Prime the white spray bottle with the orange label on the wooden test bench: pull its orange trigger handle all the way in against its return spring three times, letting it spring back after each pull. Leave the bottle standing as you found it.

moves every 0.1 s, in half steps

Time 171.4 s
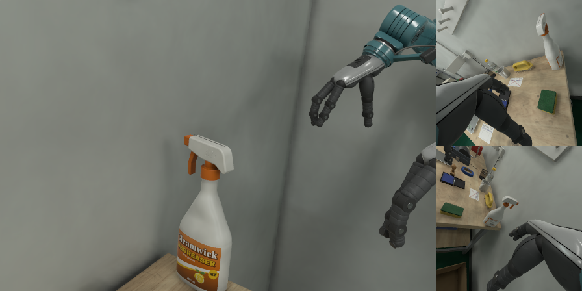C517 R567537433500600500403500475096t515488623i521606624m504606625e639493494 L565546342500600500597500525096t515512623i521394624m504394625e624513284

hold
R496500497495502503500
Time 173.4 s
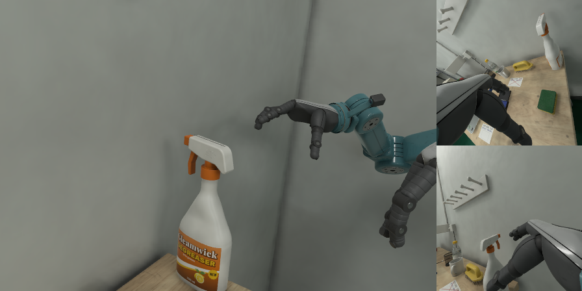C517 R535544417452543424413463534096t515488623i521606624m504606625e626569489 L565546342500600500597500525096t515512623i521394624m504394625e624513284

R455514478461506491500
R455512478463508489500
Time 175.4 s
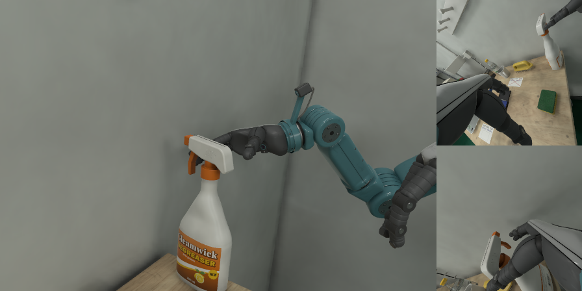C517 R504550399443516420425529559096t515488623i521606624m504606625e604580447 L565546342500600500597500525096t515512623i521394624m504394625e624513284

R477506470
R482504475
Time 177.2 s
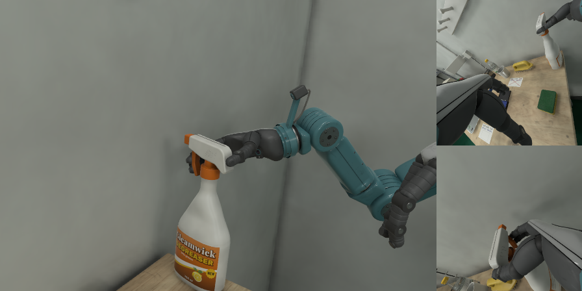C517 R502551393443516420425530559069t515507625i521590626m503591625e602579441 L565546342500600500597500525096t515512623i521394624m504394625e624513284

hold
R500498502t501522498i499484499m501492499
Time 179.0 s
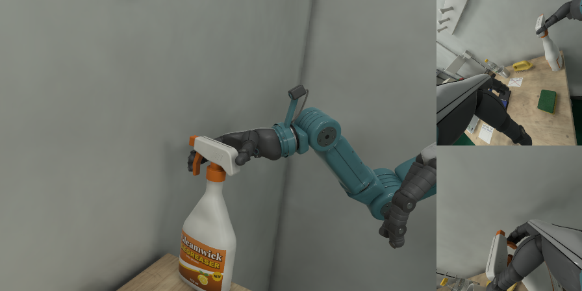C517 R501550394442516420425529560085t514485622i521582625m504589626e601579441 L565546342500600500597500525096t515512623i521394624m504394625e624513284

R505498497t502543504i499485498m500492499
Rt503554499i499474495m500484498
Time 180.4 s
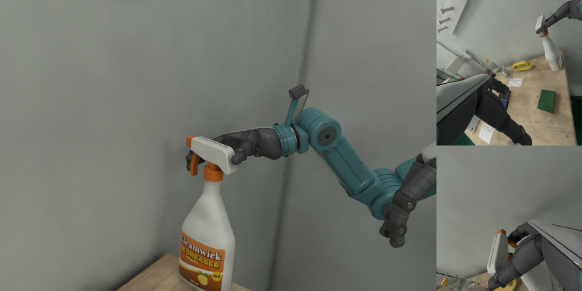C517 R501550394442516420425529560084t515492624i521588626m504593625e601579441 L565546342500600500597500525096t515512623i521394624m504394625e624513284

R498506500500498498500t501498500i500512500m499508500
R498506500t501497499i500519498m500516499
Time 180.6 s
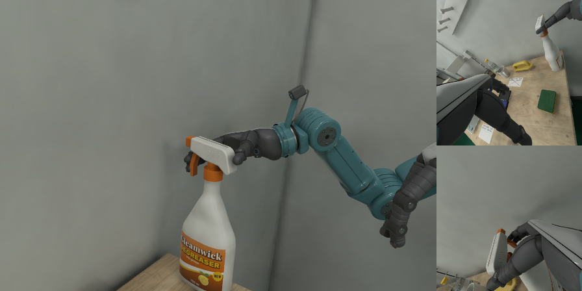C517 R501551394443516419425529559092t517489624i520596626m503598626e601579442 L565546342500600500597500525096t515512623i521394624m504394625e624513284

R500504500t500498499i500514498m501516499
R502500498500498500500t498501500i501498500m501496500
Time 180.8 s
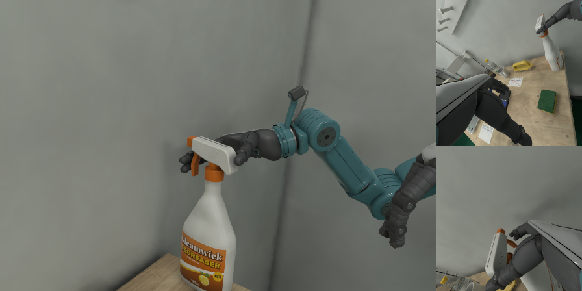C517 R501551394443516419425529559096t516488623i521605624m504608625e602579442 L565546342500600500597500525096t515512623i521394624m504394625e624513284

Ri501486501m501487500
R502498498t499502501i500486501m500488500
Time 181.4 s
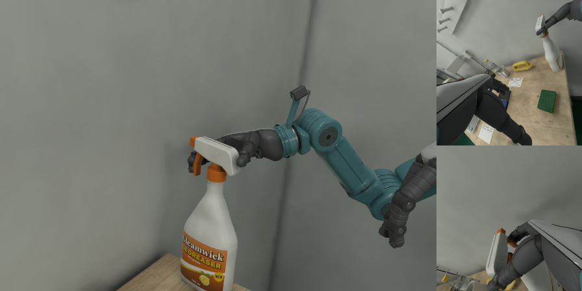C517 R502551393444516419424529558086t515490624i521589626m504594626e602579442 L565546342500600500597500525096t515512623i521394624m504394625e624513284

R505498495t502540503i499483499m500491499
R503498496t502548500i499471497m500482498
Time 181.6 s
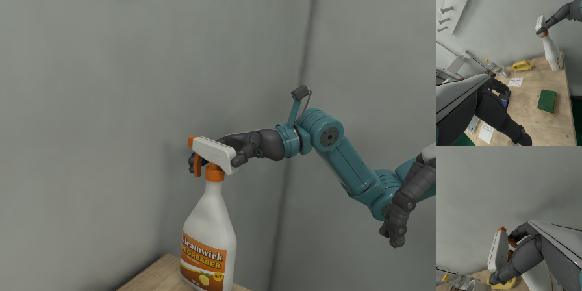C517 R502551392444517419424529558074t517502626i521589626m504592626e602579441 L565546342500600500597500525096t515512623i521394624m504394625e624513284

R502498498t501540498i499469496m500482498
Rt499537495i500467494m501484497
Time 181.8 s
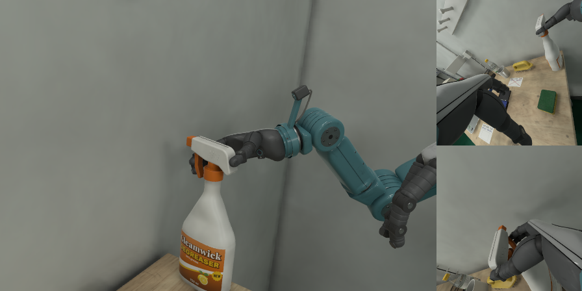C517 R502551392444517419424530558070t517504626i520588626m503589625e602579441 L565546342500600500597500525096t515512623i521394624m504394625e624513284

hold
Rt499538496
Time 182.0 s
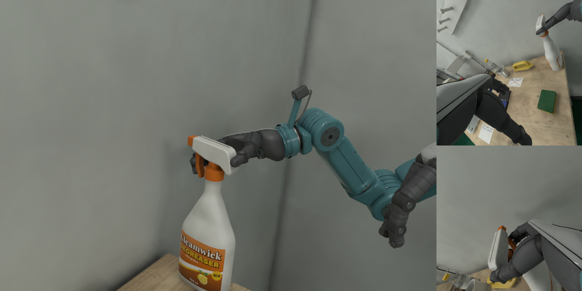C517 R502551392444517419424530558070t516502626i521586625m503587625e602579441 L565546342500600500597500525096t515512623i521394624m504394625e624513284

Rt499539496i500470495m501487498
hold
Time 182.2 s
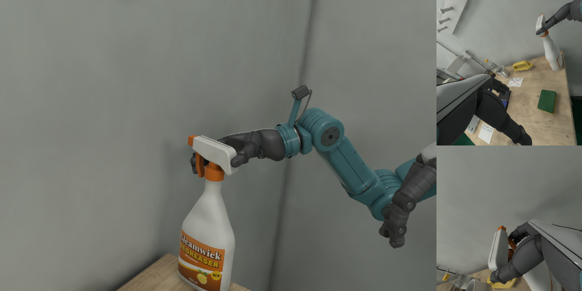C517 R502551392444517419424530558070t516502626i521586625m503587625e602579441 L565546342500600500597500525096t515512623i521394624m504394625e624513284

hold
R498498500t500520500i499485499m501494499
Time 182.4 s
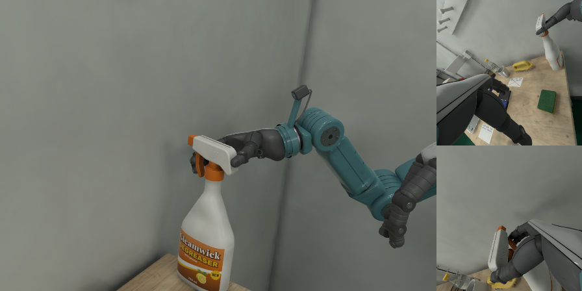C517 R502551393444516419424530558070t515502626i521586625m504588625e602579441 L565546342500600500597500525096t515512623i521394624m504394625e624513284

R498500502t501500500i499500500m500499500
R498500502t500499500i500501500m500501500
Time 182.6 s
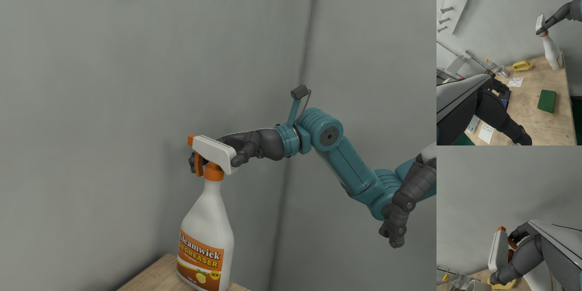C517 R502550393444516419424529558077t515498625i521588625m504591625e602579441 L565546342500600500597500525096t515512623i521394624m504394625e624513284

Rt501500501i500501500m500501500
R500502502t501502501i500501500
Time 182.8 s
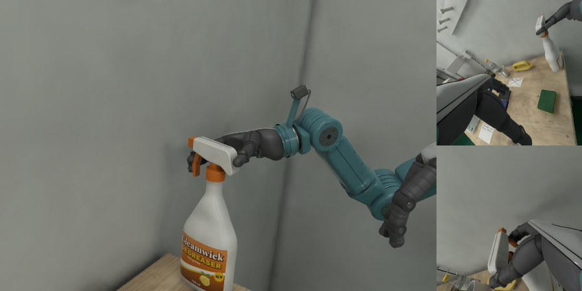C517 R502550393444516419424529558083t514494625i521590625m504595625e602579441 L565546342500600500597500525096t515512623i521394624m504394625e624513284

R500504502t502503501i500501500m500497500
Rt502498500i500511500m500507500
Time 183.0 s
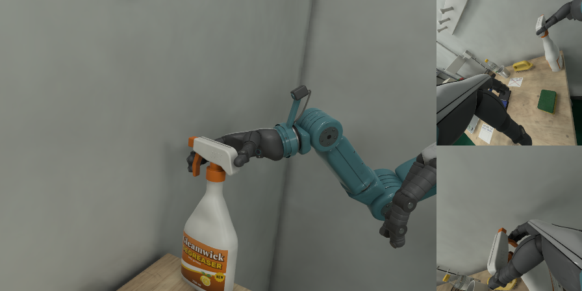C517 R502550393444516419424529558085t515493625i521591625m504595625e602579442 L565546342500600500597500525096t515512623i521394624m504394625e624513284

R497504504t501495499i500515499m500514500
Rt500495498i500510499m500515499
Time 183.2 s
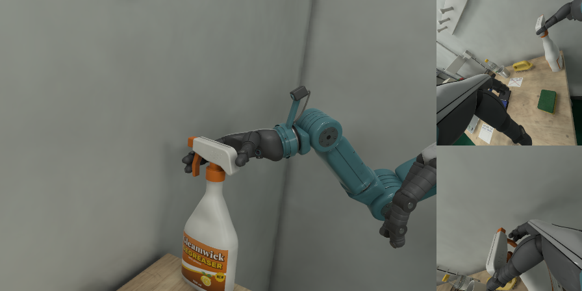C517 R502551393444516419424529558096t516489623i521603625m504605625e602579442 L565546342500600500597500525096t515512623i521394624m504394625e624513284

R501500504500498500500t499496499i500505499m500506500
R506498511m500499500e503500519
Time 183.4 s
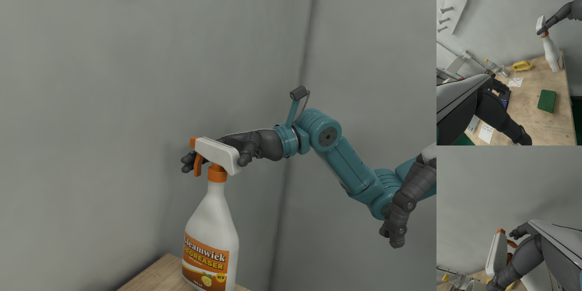C517 R502551394445516418424529558096t515487623i521606624m504609625e602579442 L565546342500600500597500525096t515512623i521394624m504394625e624513284

R515496521
R527492533t500501500
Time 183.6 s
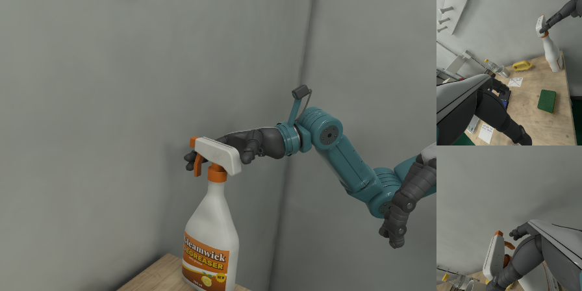C517 R504550397445516418423529558096t515486622i521606624m504607625e603579445 L565546342500600500597500525096t515512623i521394624m504394625e624513284

R537488541
R546486539
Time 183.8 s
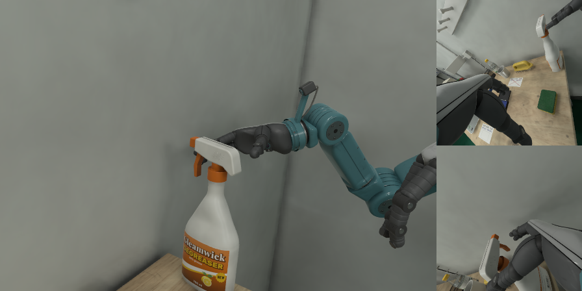C517 R508549401445516418424529558096t515488623i521606624m504607625e605581449 L565546342500600500597500525096t515512623i521394624m504394625e624513284

R552484529
R558482518
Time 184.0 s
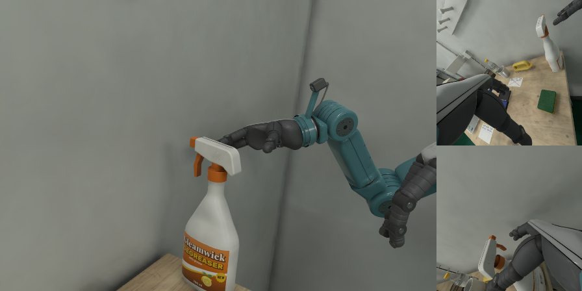C517 R514547404445516418424529558096t515488623i521606624m504607625e607582452 L565546342500600500597500525096t515512623i521394624m504394625e624513284

R559480508e518508523
R550482503e513504519
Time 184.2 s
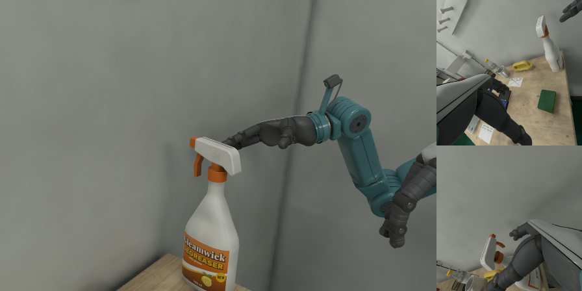C517 R520545405444516418424529558096t515488623i521606624m504607625e609583454 L565546342500600500597500525096t515512623i521394624m504394625e624513284

R537486498
R521492498
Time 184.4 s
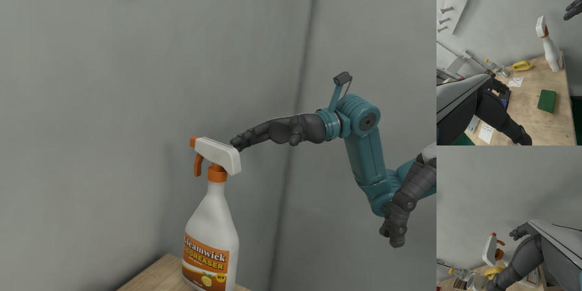C517 R524544404445516418424529558096t515488623i521606624m504607625e610584456 L565546342500600500597500525096t515512623i521394624m504394625e624513284

hold
hold
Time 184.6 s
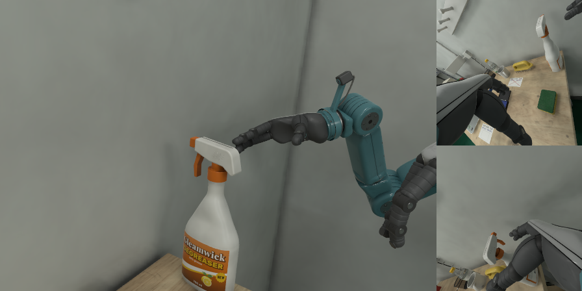C517 R524544404445516418424529558096t515488623i521606624m504607625e610584456 L565546342500600500597500525096t515512623i521394624m504394625e624513284

hold
hold
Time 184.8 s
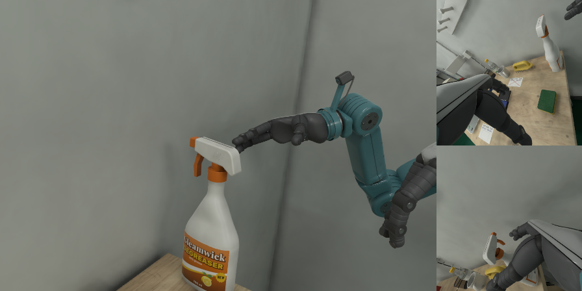C517 R524544404445516418423529558096t515488623i521606624m504607625e610584456 L565546342500600500597500525096t515512623i521394624m504394625e624513284

hold
hold
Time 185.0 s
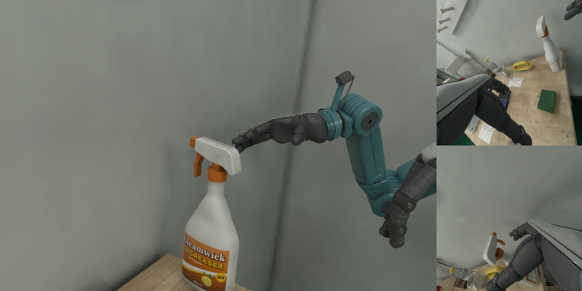C517 R524544404445516418423529558096t515488623i521606624m504607625e610584456 L565546342500600500597500525096t515512623i521394624m504394625e624513284

hold
hold
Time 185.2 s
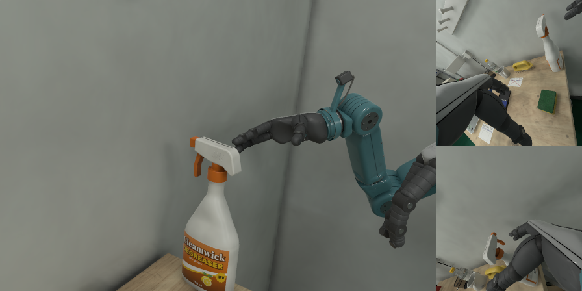C517 R524544404445516418423529558096t515488623i521606624m504607625e610584456 L565546342500600500597500525096t515512623i521394624m504394625e624513284

hold
hold
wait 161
done
